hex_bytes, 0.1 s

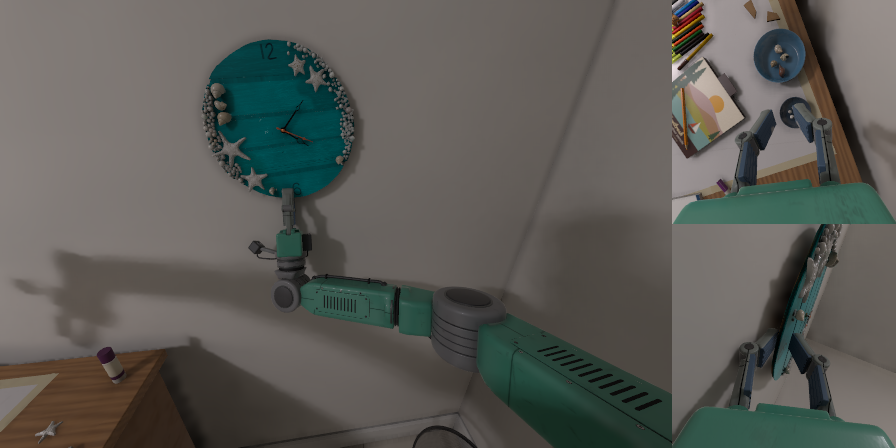R -104 138 480, -4 -93 37, 11 -37 -92, 16. L -785 360 251, -45 89 2, 4 0 100, 25. Base. Head -7 23. Camera 534, 0 40 92, 100 0 0

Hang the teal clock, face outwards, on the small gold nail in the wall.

80080573E81F8007FFDD8800800800800800800C8D800800800800800
